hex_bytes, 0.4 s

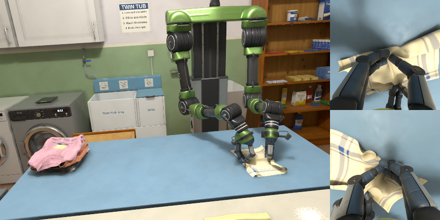R 342 591 996, 2 100 -2, -67 3 75, 0, tips 0 -10 143, 12 -4 144, -12 0 144. L 466 592 1004, 0 100 0, -37 0 -93, 0, tips 0 15 144, 12 2 145, -12 0 144. Base. Camera 1458, -2 31 95, 100 6 0

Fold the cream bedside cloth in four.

7FB7F882F800800800FEF8007FB8118008008008008008008067FB804800800800FFF800800800800800800800800800800800800
